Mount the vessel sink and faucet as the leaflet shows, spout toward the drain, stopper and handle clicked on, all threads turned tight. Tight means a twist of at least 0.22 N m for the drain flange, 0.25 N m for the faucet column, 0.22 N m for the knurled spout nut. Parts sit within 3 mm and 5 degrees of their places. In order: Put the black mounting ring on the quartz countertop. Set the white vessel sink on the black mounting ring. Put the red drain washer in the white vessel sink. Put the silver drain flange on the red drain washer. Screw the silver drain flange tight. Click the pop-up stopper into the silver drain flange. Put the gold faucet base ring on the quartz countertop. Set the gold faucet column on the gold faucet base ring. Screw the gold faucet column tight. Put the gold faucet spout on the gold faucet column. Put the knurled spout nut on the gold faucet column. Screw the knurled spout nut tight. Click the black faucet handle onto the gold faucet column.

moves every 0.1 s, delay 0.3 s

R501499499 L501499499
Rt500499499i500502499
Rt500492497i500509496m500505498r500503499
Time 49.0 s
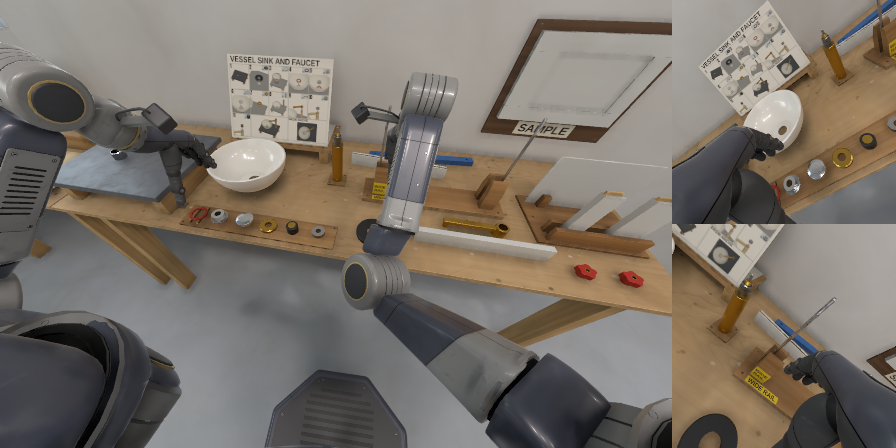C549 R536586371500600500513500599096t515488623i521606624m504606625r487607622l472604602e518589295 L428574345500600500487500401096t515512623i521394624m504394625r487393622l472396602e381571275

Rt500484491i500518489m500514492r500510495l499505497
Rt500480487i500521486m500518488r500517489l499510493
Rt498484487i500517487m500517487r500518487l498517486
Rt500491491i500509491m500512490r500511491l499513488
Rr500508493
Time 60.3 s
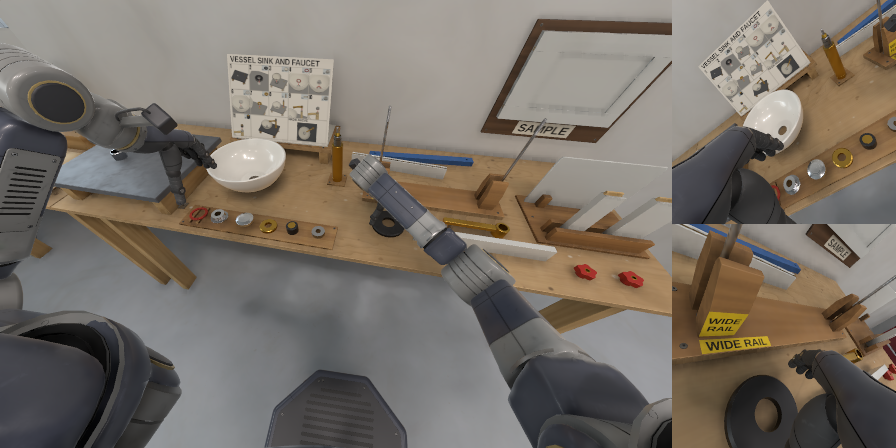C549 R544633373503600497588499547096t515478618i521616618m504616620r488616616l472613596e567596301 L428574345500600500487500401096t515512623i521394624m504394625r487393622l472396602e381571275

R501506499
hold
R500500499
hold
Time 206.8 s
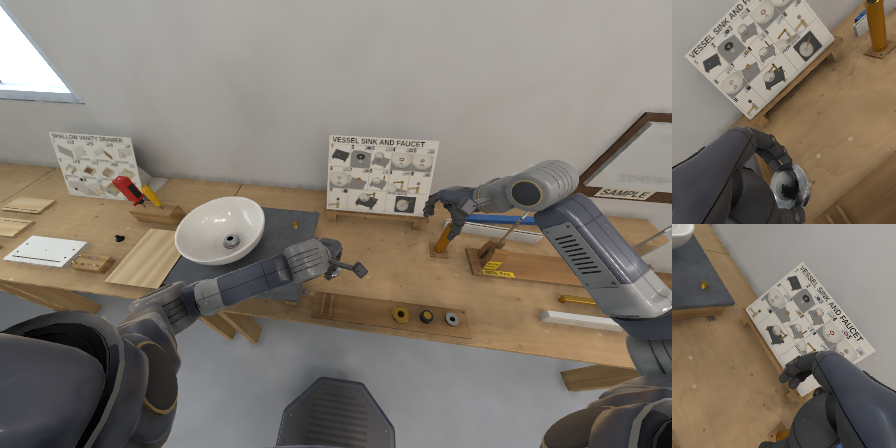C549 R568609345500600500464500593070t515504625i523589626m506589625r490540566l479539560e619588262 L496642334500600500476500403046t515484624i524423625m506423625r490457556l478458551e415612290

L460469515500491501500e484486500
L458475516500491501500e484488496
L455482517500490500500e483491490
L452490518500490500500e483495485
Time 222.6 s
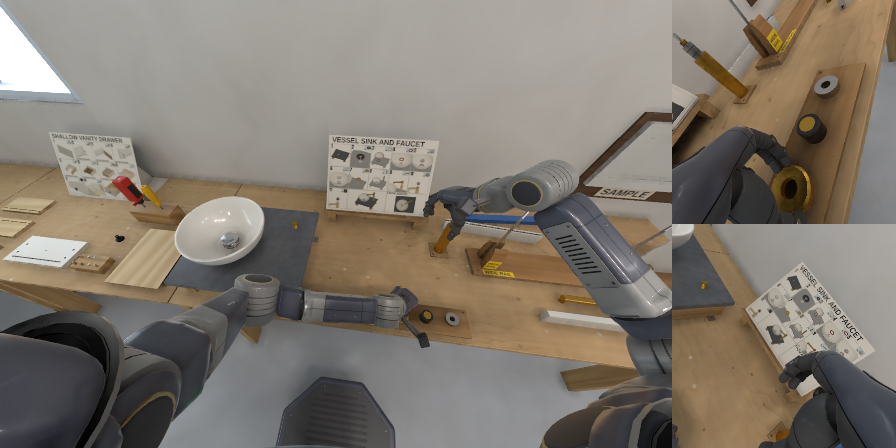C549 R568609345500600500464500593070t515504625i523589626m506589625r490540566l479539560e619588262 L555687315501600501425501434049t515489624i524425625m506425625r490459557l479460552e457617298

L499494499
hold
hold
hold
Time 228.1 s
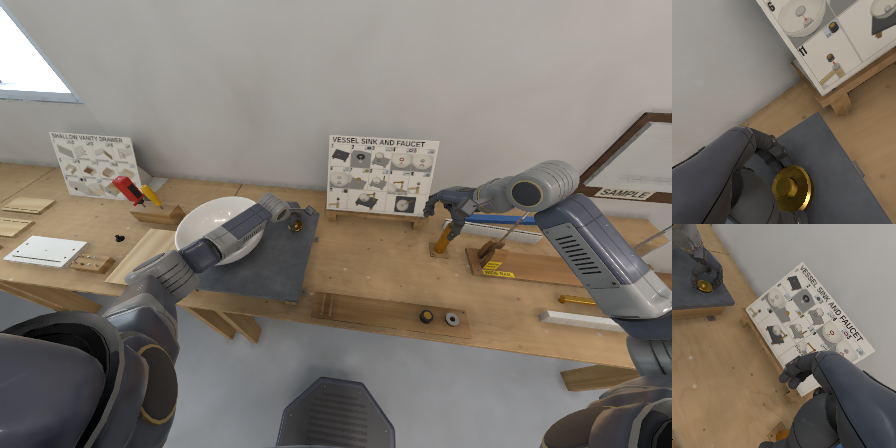C549 R568609345500600500464500593070t515504625i523589626m506589625r490540566l479539560e619588261 L462666394501600501494501400049t515489625i524425625m506425626r490457555l478458551e416602301

R528500527500512500500i500496500 Lt500503500i500496500m500496500
R531502530500514500500t500501500i500500499m500499500e498492512 Lt500504500i500496500m500495500
R532506530501515499500t500506500i500498500m500497500r500500498l500500499 Lt500509500i500489500m500487500r500502504l500502504
R530512528501515499500t500502500i500499500m500499500r500500499l500499500 L500499499m500486500r500501503l500501503
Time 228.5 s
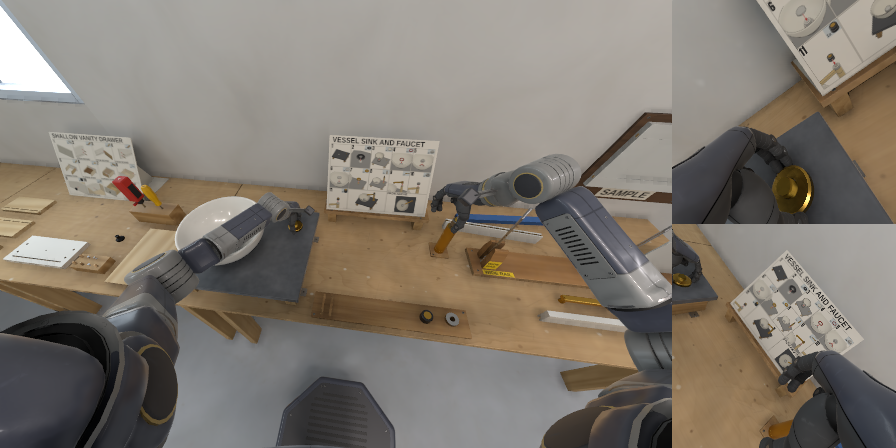C549 R575609351500600500474500596061t515509625i523586626m506584625r490540566l479539560e619587263 L461666394501600501494501400052t515491625i524424626m506423626r490457555l478458551e416602301

R528520526500515500500t500506500i500496500m500497500r500500499l500500499 L500496498t500505499m500488499r500502507l501502506
R527526525500515500500t500498500i500499500m500501500r500500501l500500501 L500491498t500498500m500493499r500501504l500500503
R526529524501515499500 L500483494t500496500m500501500l500500503
R525529523501515499500e489504515 L500476487m500504500r500500502l500500502
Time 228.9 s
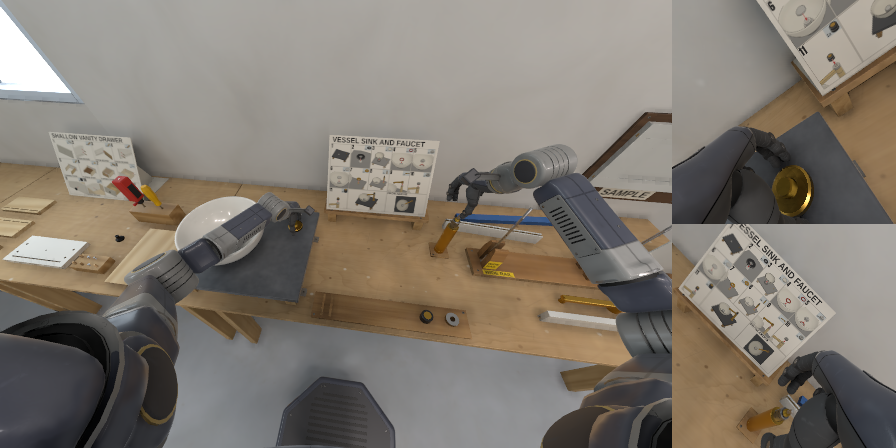C549 R588612365500600500495500600054t515513625i523583625m506581625r490540565l479539559e617584269 L461666394501600501494501400070t515498625i524414626m506412626r490458558l478460554e416602301

R522527520501514499500e490501514 L501469478499501500500m500505501
R518523517501512499500 L502465471499502500500m500503500r500500502
R512516512500508500500 L502463465500502500500r500500502l501500501e480494487
R507510507500505500500 L502463461499502500500
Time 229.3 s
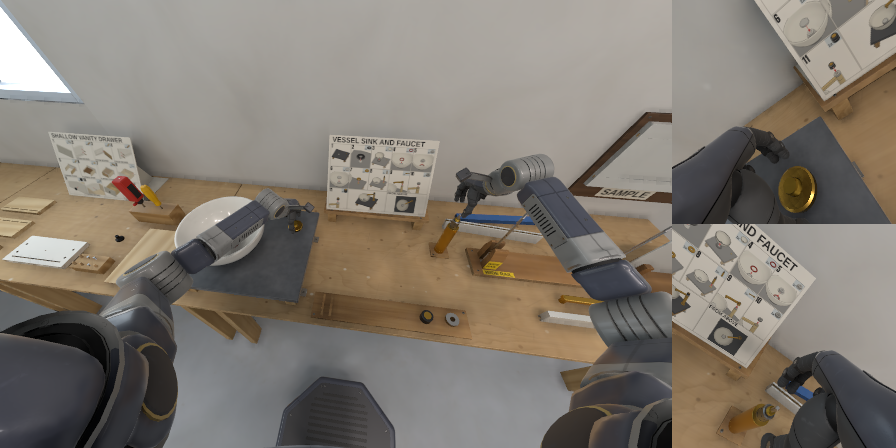C549 R600625376500600499518501598055t515512625i523582625m506582625r490540566l478539560e613587274 L462660391501600501494501400071t515496625i524412626m506409625r490459563l478460557e413601299

R503504502 L503463460499502501500
L503464461499502501500r500500501l500501501
L502467465499502500500e487491493
L502472470499502500500
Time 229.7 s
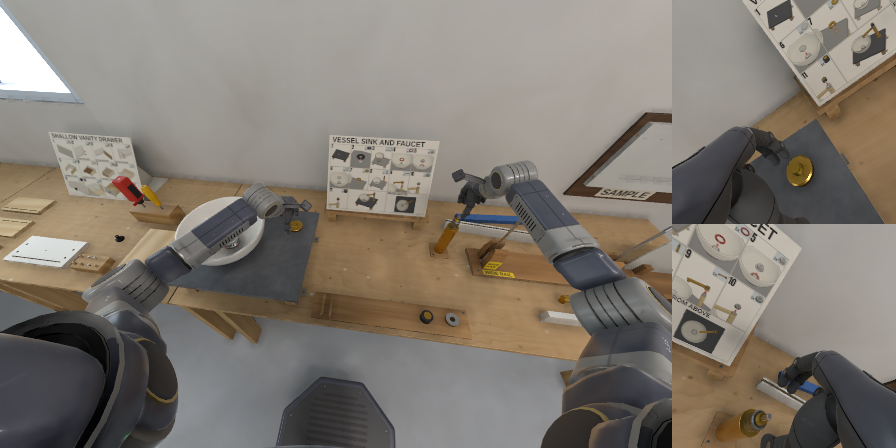C549 R607632382500600499531501595055t515512625i523582625m506582625r490540566l478539560e610587279 L463644377501600501491501400069t515495625i524412626m506412625r490459565l479460559e404599293

R500499499 L502480478
L501488487499501501500
L501494494
hold
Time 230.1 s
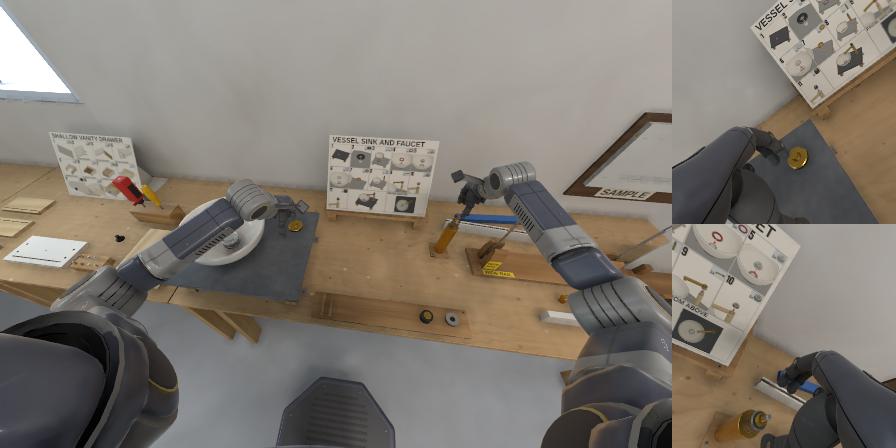C549 R607633382500600500532500595055t515512625i523582625m506582625r490540566l478539560e610587279 L464630362501600501488501401069t515495625i524412626m506412625r490460566l479461560e398597289

L500499499
hold
hold
hold
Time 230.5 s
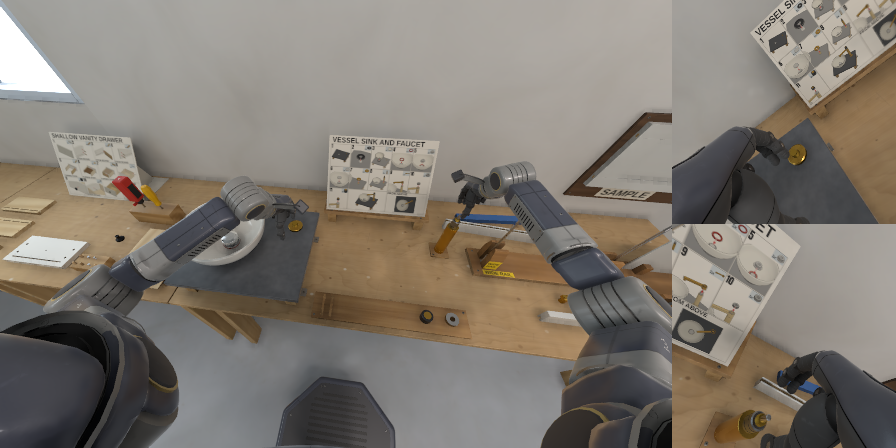C549 R607633382500600500532500595055t515512625i523582625m506582625r490540566l478539560e610587279 L464627359500600500488500401069t515495625i524412626m506412625r490460566l479461560e397595289

hold
R501500499
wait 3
R499505498
R499514497
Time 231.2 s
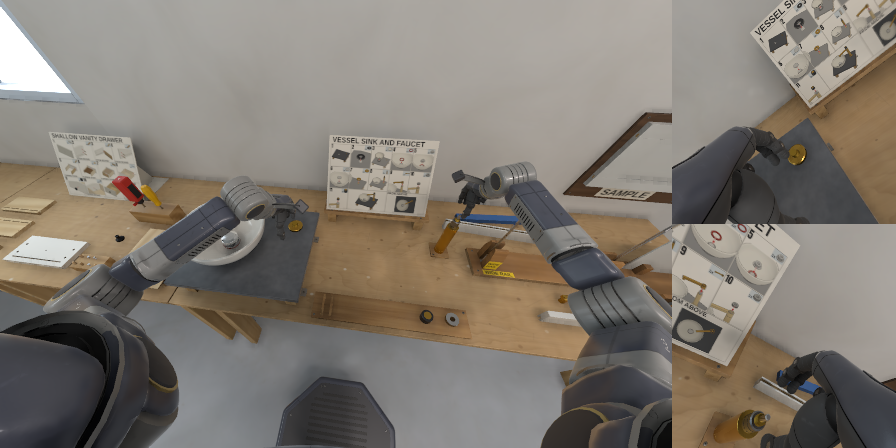C549 R607633382500600500532500595055t515512625i523582625m506582625r490540566l478539560e610587279 L464627359500600500488500401069t515495625i524412626m506412625r490460566l479461560e397595289

R499525496
R499532496501501500500
R499533497
R500530498
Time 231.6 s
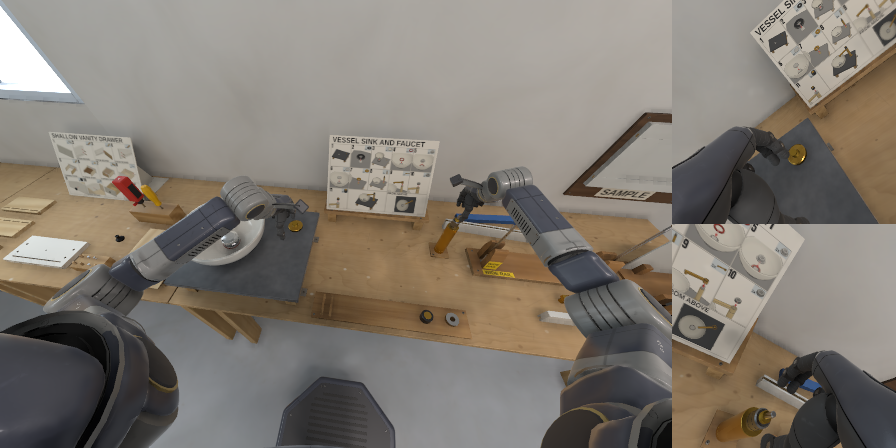C549 R607637382500600500532500595055t515512625i523582625m506582625r490540566l478539560e609589279 L464627359500600500488500401069t515495625i524412626m506412625r490460566l479461560e397595289

R500525498e495506502
R499519498
R499511499
R499505499
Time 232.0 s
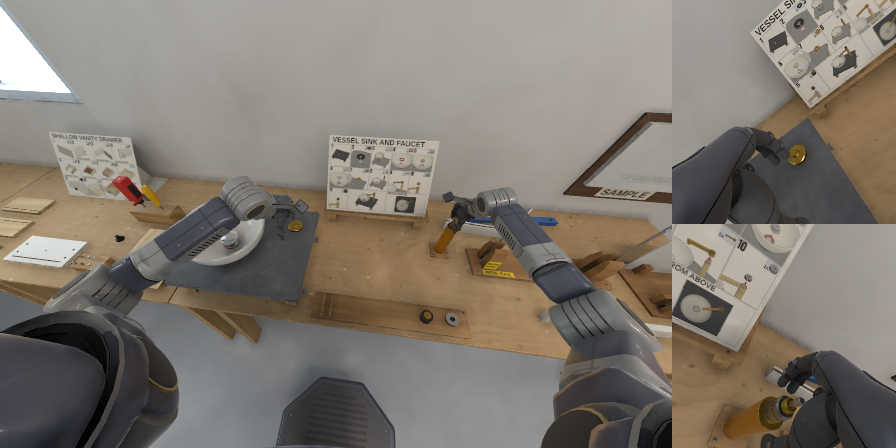C549 R607652381500600500532500595055t515512625i523582625m506582625r490540566l478539560e606595277 L464627359500600500488500401069t515495625i524412626m506412625r490460566l479461560e397595289

R500501499
hold
hold
Rt500504500i500496500m500496500
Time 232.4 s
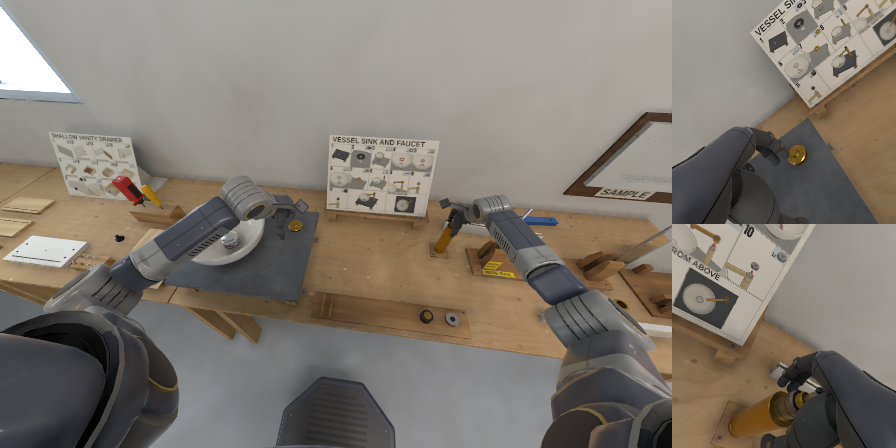C549 R607656381500600500532500595055t515512625i523582625m506582625r490540566l478539560e605596277 L464626359500600500488500401069t515495625i524412626m506412625r490460566l479461560e397595289

Rt500505500i500495500m500495500
Ri500495500m500495500
Rt500504500i500495500m500495500
Rt500504500i500495500m500495500
Rt500504500i500495500m500495500
Rt500504500i500495500m500495500
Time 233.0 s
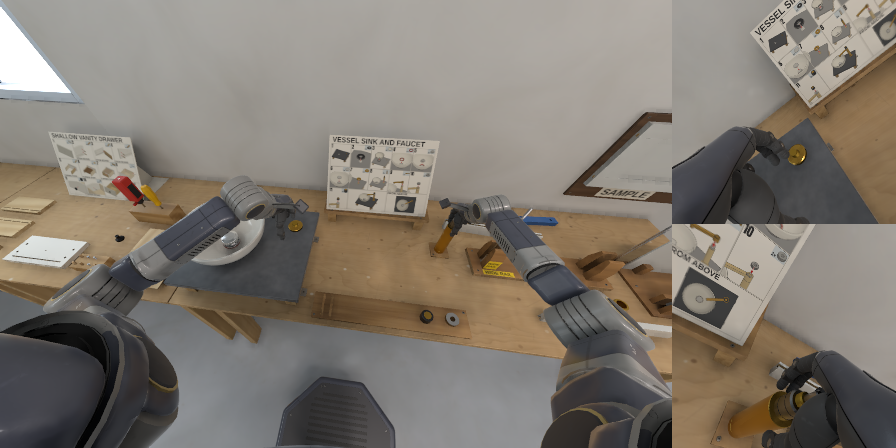C549 R607656381500600500532500595047t515516625i523577626m506577625r490540566l478539560e605596277 L464626359500600500488500401069t515495625i524412626m506412625r490460566l479461560e397595289

Rt500505500i500495500m500495500
Rt500501500i500497500m501500500
Rt500513497i500494498m500495498r500500499l501500498
Rt502526493i499488497m499489496r500500497l501500497
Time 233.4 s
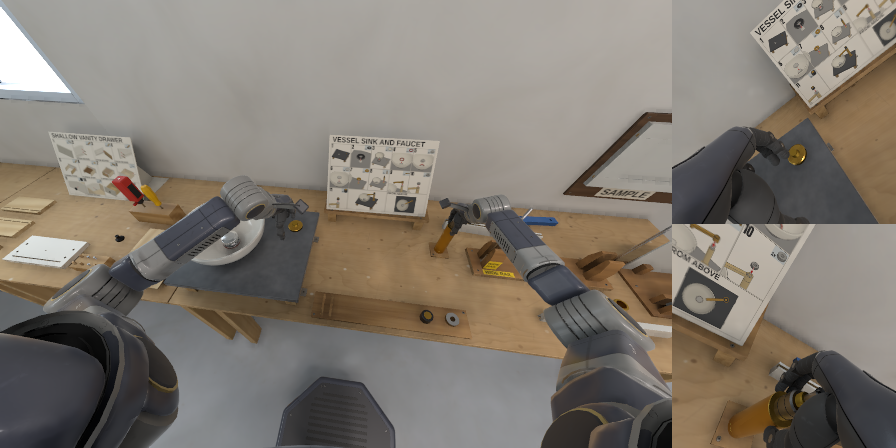C549 R607656381500600500532500595036t515520625i523571626m506571625r490540566l478539560e605596277 L464626359500600500488500401069t515495625i524412626m506412625r490460566l479461560e397595289

Rt503535487i498483494m499483493
Ri498483495r500500497l501500497
R500499499t503534488i498481495m500482494r500500497
Rl500500498
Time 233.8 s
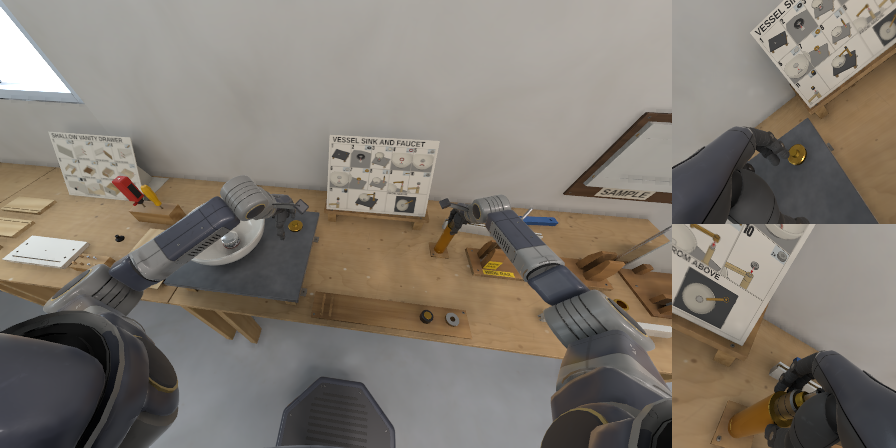C549 R607656381500600500532500595033t515522624i524570625m506570625r490540565l479539558e605596277 L464626359500600500488500401069t515495625i524412626m506412625r490460566l479461560e397595289

Rr500500497l500500498
Rt504535487m499483493l500500498
Rr500501497l500501498
hold
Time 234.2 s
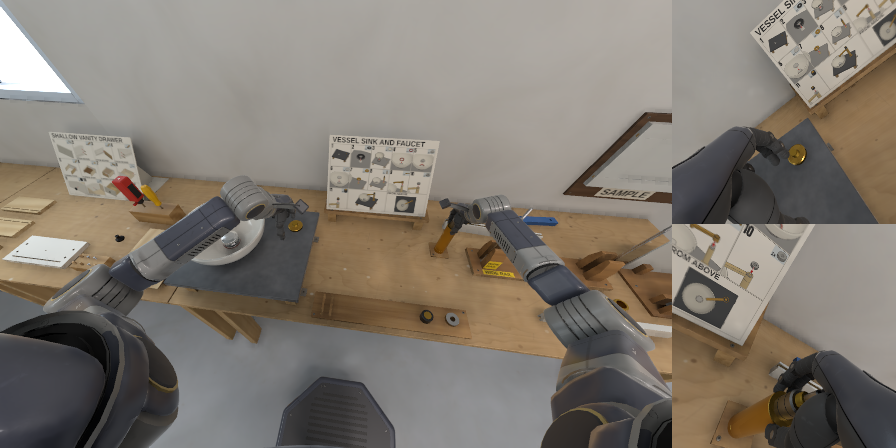C549 R607656381500600500532500595031t515523624i525569625m507569625r490540561l479539555e605597277 L464626359500600500488500401069t515495625i524412626m506412625r490460566l479461560e397595289

hold
Rr500501498l500501498
R500497499
R500495499
R499488499t505535487i496482494r499502499l500501499
R498481497501499500500
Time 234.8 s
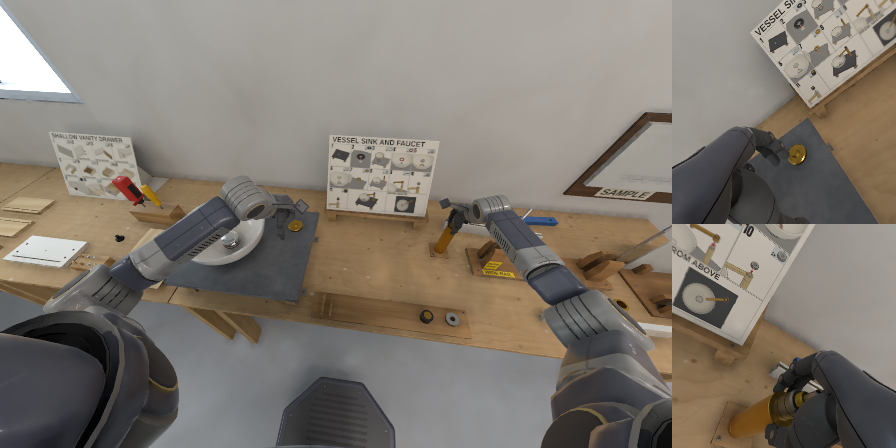C549 R607656381500600500532500595031t515523624i525568626m506569625r490541557l478541552e605596278 L464626359500600500488500401069t515495625i524412626m506412625r490460566l479461560e397595289

R494477492501496500500
R489475485500493500500
R482480476500490500500
R477487468500486500500e512505474
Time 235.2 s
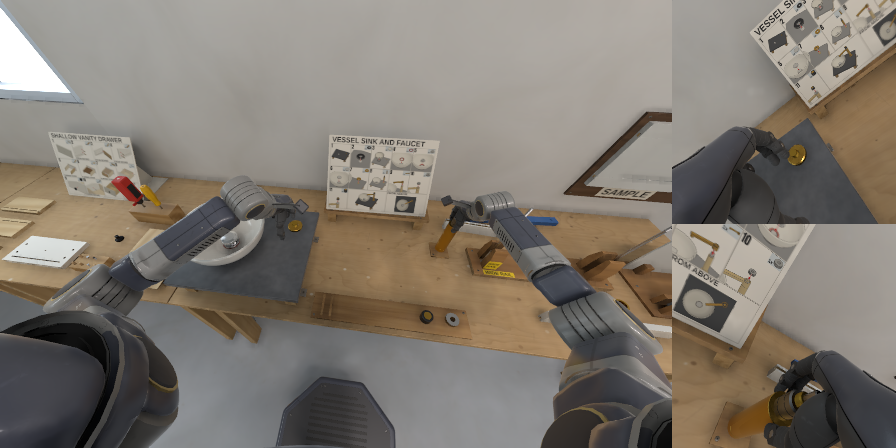C549 R606652380500600500531500595031t516523624i523569626m506569625r490543556l478542551e606596276 L464627358500600500488500401069t515495625i524412626m506412625r490460566l479461560e397595288

R473493462499483500500e511507471
R471494460500481500500e509509470
R469495459500481500500e507509470
R469495459499481501500t502535487e505506472
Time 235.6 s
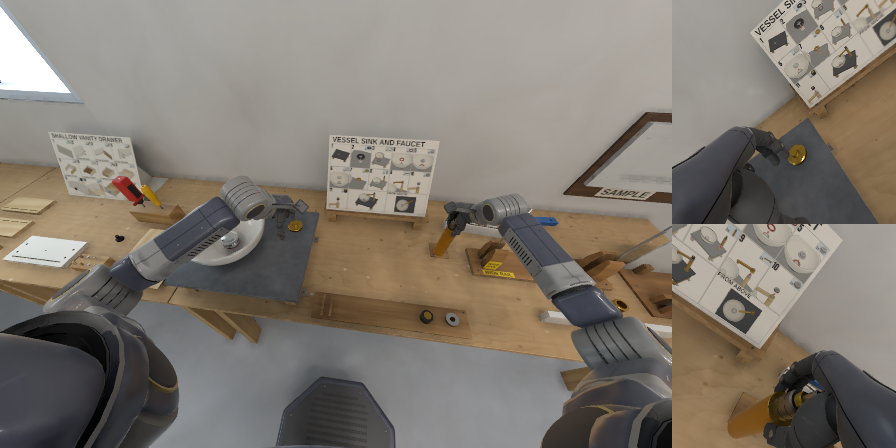C549 R598645369500600501514499599031t517523624i523569626m506569625r490543556l478542551e611597267 L464627358500600500488500401069t515495625i524412626m506412625r490460566l479461560e397595289

R469495458499481501500e504505473
R470495459500481500500e503504474
R470495459500481500500e502503476
R470495459499481501500e502501478
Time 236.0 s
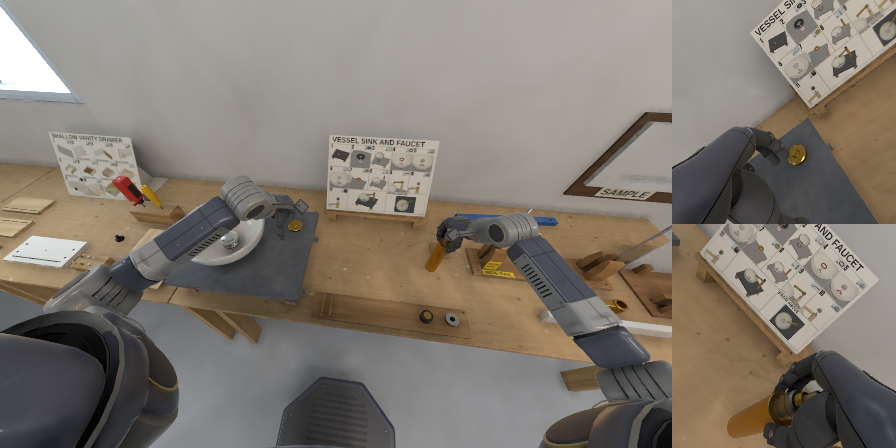C549 R585644352500600500485500599031t517523624i523569626m506569625r490543556l478542551e614601253 L464627358500600500488500401069t515495625i524412626m506412625r490460566l479461560e397595289

R472496463499483501500e502500482
R476496469499485501500e502499486
R483497478499489500500e502499491
R490497486500494500500e501499496
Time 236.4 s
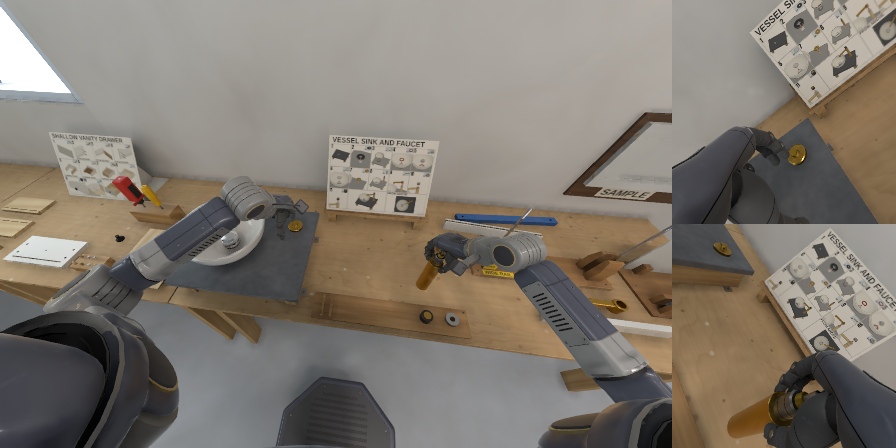C549 R573643334500600501458500591031t517523624i523569626m506569625r490543556l478542551e615603241 L464627359500600500488500401069t515495625i524412626m506412625r490460566l479461560e397595289

R495497493500497501500e501499498
Rt501535487
hold
hold
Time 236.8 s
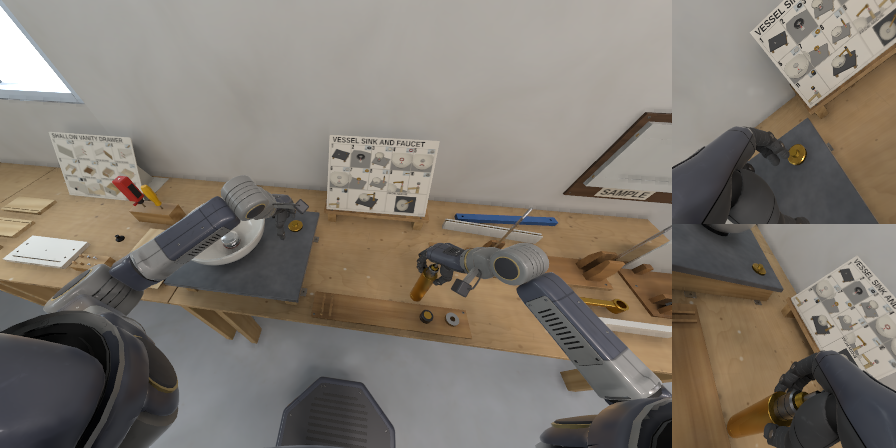C549 R567642326500600501446500584031t517523624i523569626m506569625r490543556l478542551e616603236 L464627359500600500488500401069t515495625i524412626m506412625r490460566l479461560e397595289

R499496499 L499498498
R499491499e501492503 L499493498e500493500
R499485499e501485502 L499486499e500486500
R500479498e500480502 L500481499e500481500
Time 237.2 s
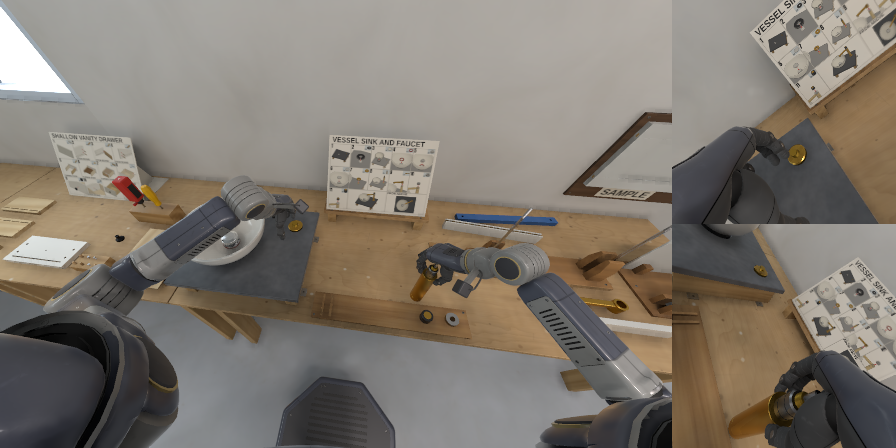C549 R566642326500600500446500584031t515523624i523569626m506569625r490543556l478542551e616603236 L464627359500600500488500401069t515495625i524412626m506412625r490460566l479461560e397595289

R500474498e501478503 L500476498e500478501
R499472499e501477504 L500474498e500477502
R499474499e501477504 L500476499e500478502
R500476499e501478503 L500479499e500479501
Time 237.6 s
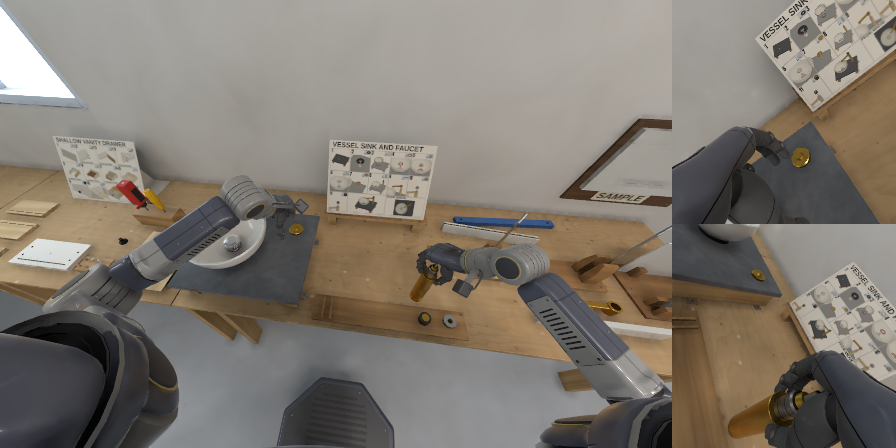C549 R566642326500600500446500584031t515523624i523569626m506569625r490543556l478542551e616604236 L464626359500600500488500401069t515495625i524412626m506412625r490460566l479461560e397596289

R500477499e500479502 L499480499e500480500
R500478499e500479502 L499480498e500480499
R499477498e500479502 L499478498e500479500
R499477498e501479502 L500478498e500479501
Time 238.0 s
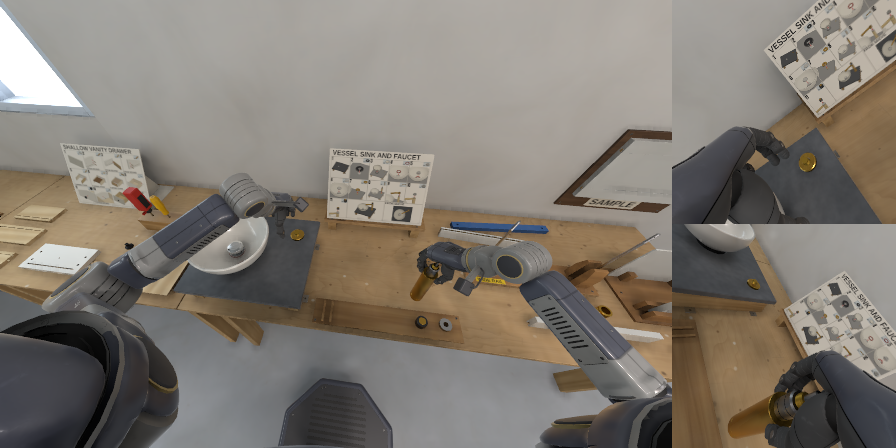C549 R566640326500600500446500584031t515523624i523569626m506569625r490543556l478542551e616603236 L464625359500600500487500401069t515495625i524412626m506412625r490460566l479461560e397596290

R500478499e500480502 L500480499e501481500
R500478499e500479502 L499480499e501480500
R499477499e501478502 L499479499e500479500
R499480498e500479502 L499482498e500480499
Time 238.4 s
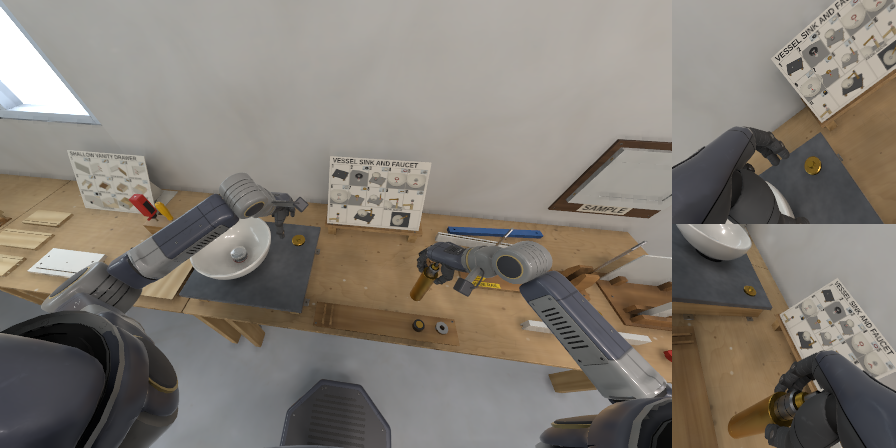C549 R566640326500600500446500584031t515523624i523569626m506569625r490543556l478542551e616603236 L464625359500600500488500401069t515495625i524412626m506412625r490460566l479461560e397595290

R499486498e499484501 L500488498e500485498
hold
L499498499
hold
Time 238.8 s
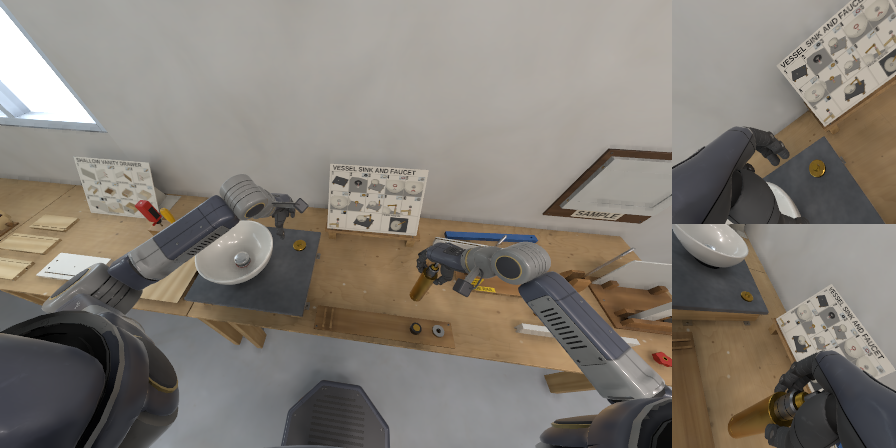C549 R566642326500600500446500584031t515523624i523569626m506569625r490543556l478542551e616604236 L464626358500600500488500401069t515495625i524412626m506412625r490460566l479461560e397596289

hold
hold
hold
B505504504
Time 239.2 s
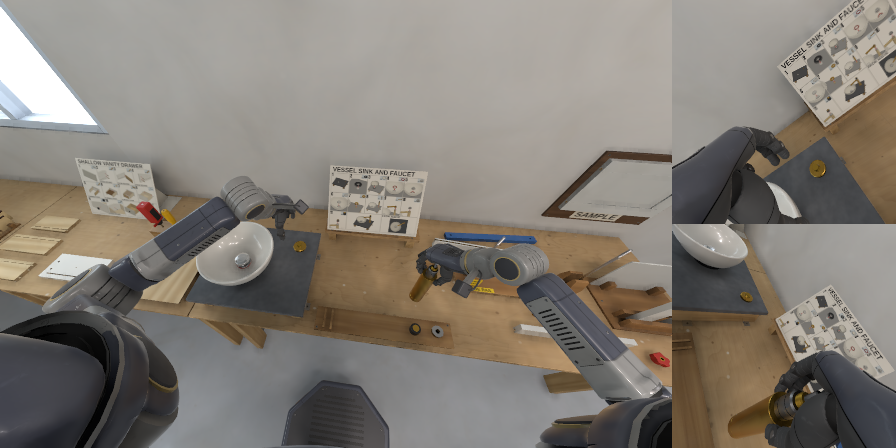C549 R566642326500600500446500584031t515523624i523569626m506569625r490543556l478542551e616603236 L464627359500600500488500401069t515495625i524412626m506412625r490460566l479461560e397595289

B514512511
B523520519
B531527525
R494498505 B538534531
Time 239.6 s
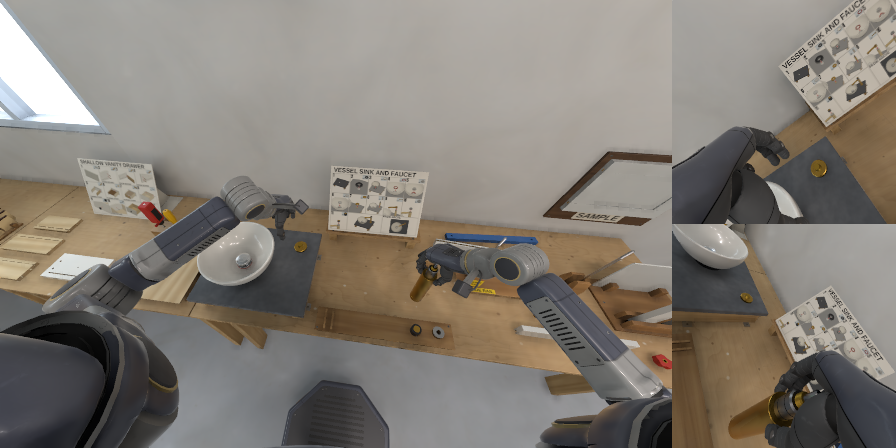C549 R566642327499600501446499584031t515523624i523569626m506569625r490543556l478542551e615603236 L464626359499600500488500401069t515495625i524412626m506412625r490460566l479461560e397595290

B543539535
R498497500500500499500 B546541538
B547542539
B546541539
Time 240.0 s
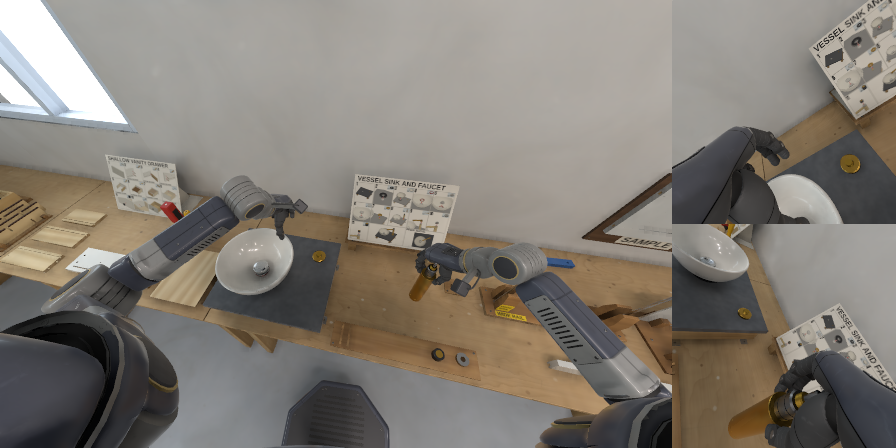C549 R565642327499600500446499584031t515523624i523569626m506569625r490543556l478542551e617603233 L463627359499600500488500401069t515495625i524412626m506412625r490460566l479461560e399595288

B543539536
B538534532
B532529527
B525522521
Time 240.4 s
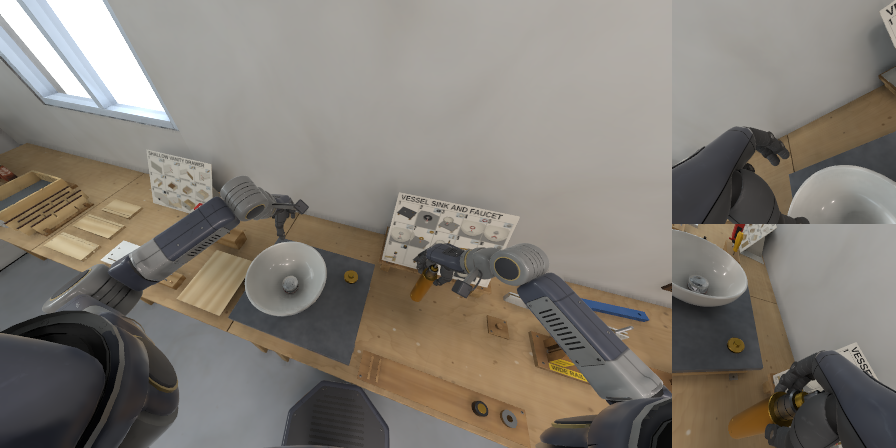C549 R566642326500600500446500584031t515523624i523569626m506569625r490543556l478542551e616603235 L464627358500600500487500401069t515495625i524412626m506412625r490460566l479461560e397595288

B516514513
B506505506
hold
hold
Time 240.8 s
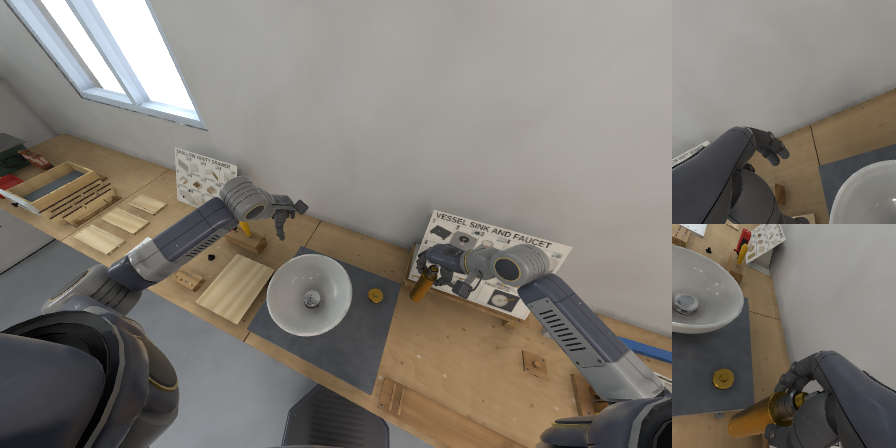C549 R567642325501600500446500584031t515523624i523569626m506569625r490543556l478542551e618603232 L464627357500600499488499401069t515495625i524412626m506412625r490460566l479461560e399595286

hold
hold
hold
L497501502
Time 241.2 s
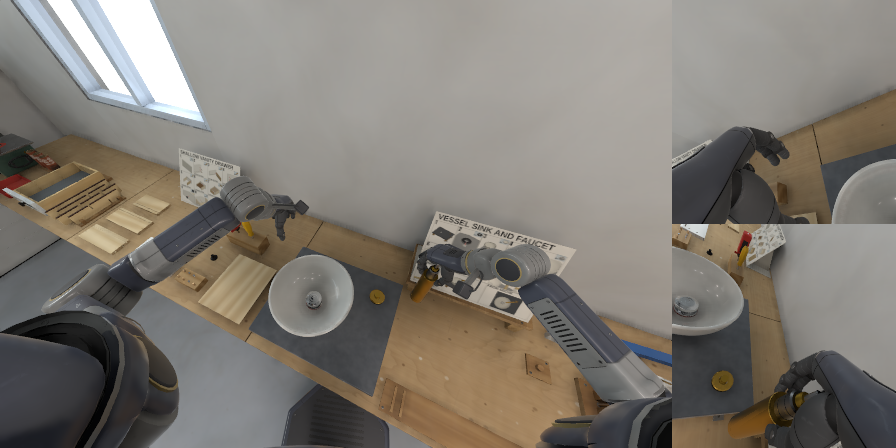C549 R566642326500600501446500584031t515523624i523569626m506569625r490543556l478542551e615603236 L464626358500600500487500401069t515495625i524412626m506412625r490460566l479461560e396595290

hold
hold
hold
R498498499500498500500
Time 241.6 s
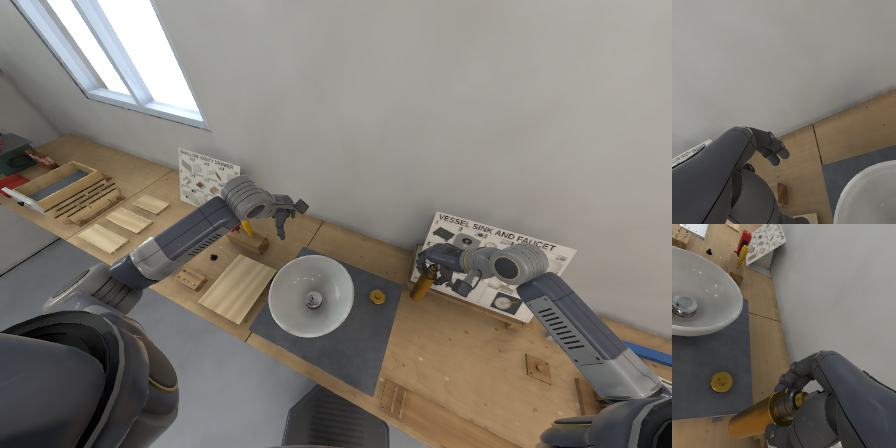C549 R566642326500600500446500584031t515523624i523569626m506569625r490543556l478542551e616603236 L464627359500600499488499401069t515495625i524412626m506412625r490460566l479461560e397595289

R494499502500496500500
R490501504500492500500
R486502506500489500500
R482503507500486500500
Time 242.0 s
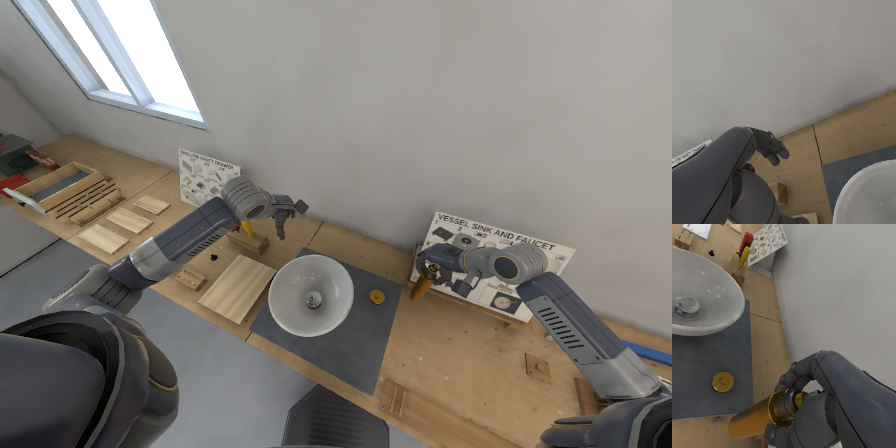C549 R566642327500600500444500583031t515523624i523569626m506569625r490543556l478542551e616603237 L464626359500600500488500401069t515495625i524412626m506412625r490460566l479461560e397595290

R481504507501484500500
R480504507501483500500
R480504507500483500500
R480504507500484500500
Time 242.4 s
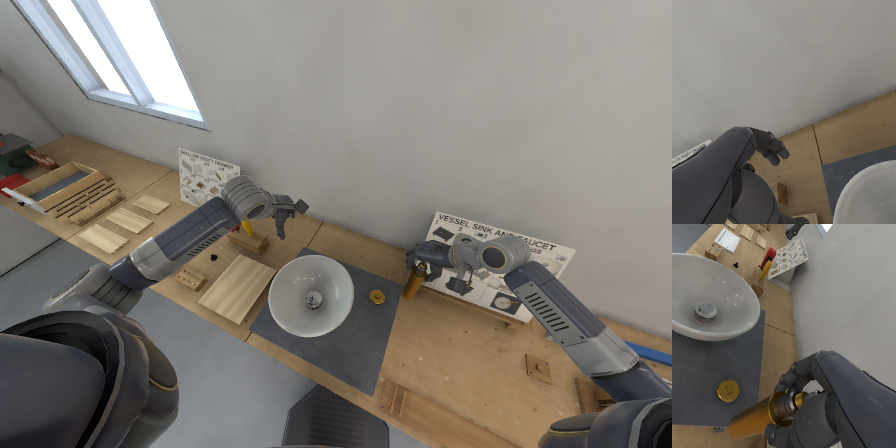C549 R559645329500600500430500571031t515523624i523569626m506569625r490543556l478542551e616602243 L464627359500600500488500401069t515495625i524412626m506412625r490460566l479461560e397595289

R480504508500484500500e494496527
R480504508501483500500e493495528
R480504507501483500500e491496528
R480504507500484500500e488497528
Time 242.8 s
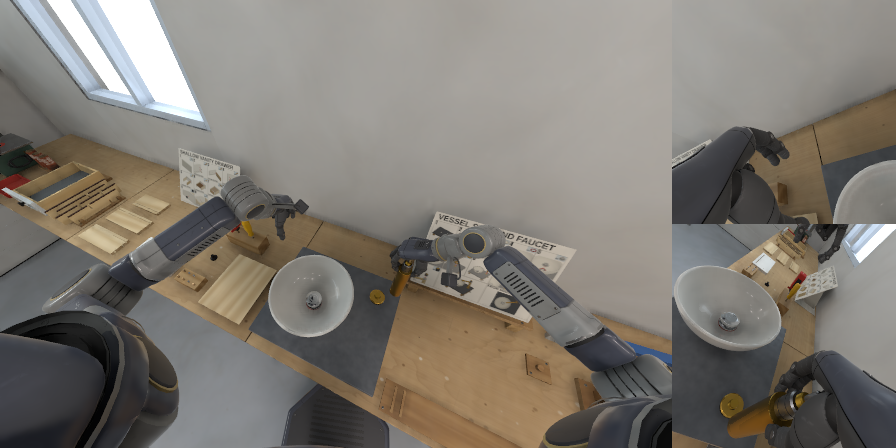C549 R551648333500600500414500551031t515523624i523569626m506569625r490543556l478542551e614602254 L464627359500600500488500401069t515495625i524412626m506412625r490460566l479461560e397595289

R481504507500484501500e486497528
R482503506500485501500e486497526
R485502505500488500500e487497522
R490501503501491500500e490498516
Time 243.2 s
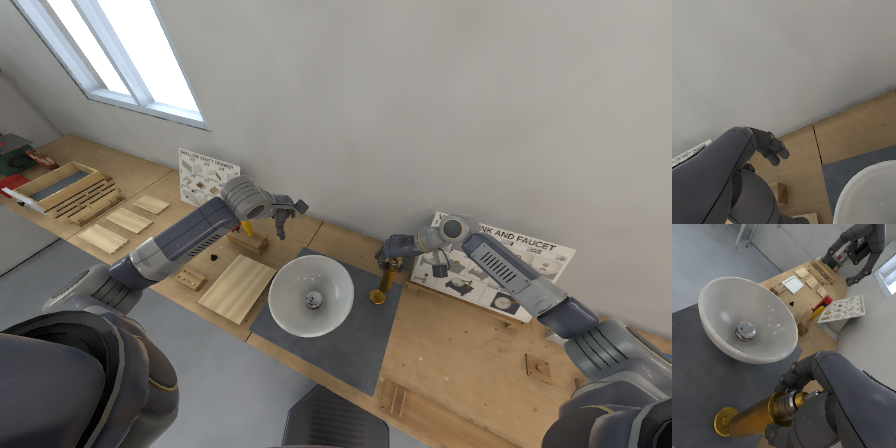C549 R543650337500600500405500530031t515523624i523569626m506569625r490543556l478542551e610600266 L464627358500600500488500401069t515495625i524412626m506412625r490460566l479461560e397595289

R494500502501495500500e494498510
R498498500500498500500
hold
hold
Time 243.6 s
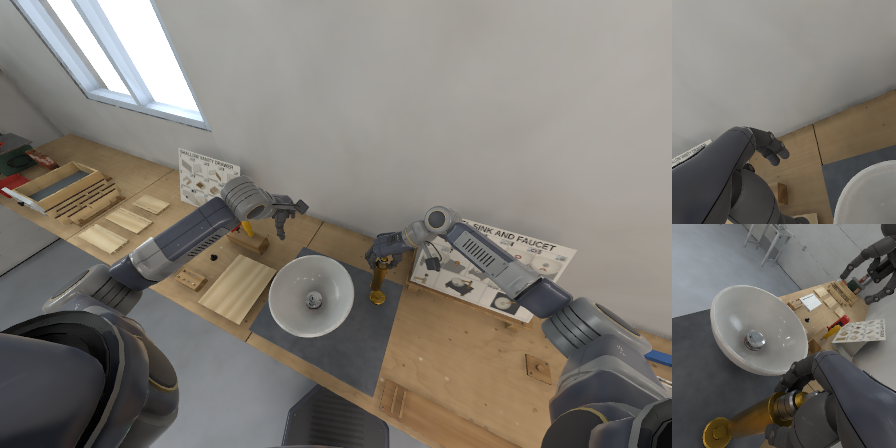C549 R536653339500600500401500511031t515523624i523569626m506569625r490543556l478542551e605599275 L464627358500600500488500401069t515495625i524412626m506412625r490460566l479461560e397595289

hold
R502503495
R505508491
R507513488500500499500
